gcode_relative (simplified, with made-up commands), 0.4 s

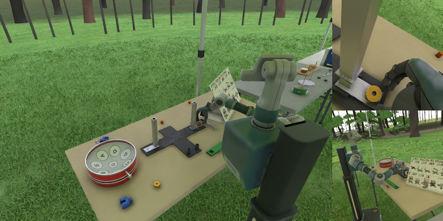R 619 -65 34, -9 20 -98, 92 38 -1, 34, tips 15 22 124, 24 72 125, 6 70 125, -10 40 66, -21 39 59. Base. Camera -405 501 822, 82 -25 -52, -31 -95 -1

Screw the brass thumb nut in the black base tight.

G91 G1 X-12.0 Y32.6 Z0.0 A0.0 B0.0 C0.0 S33.9
M100 (middle) 0.2 1.6 0.2
M100 (base) 0.1 -0.2 -0.1
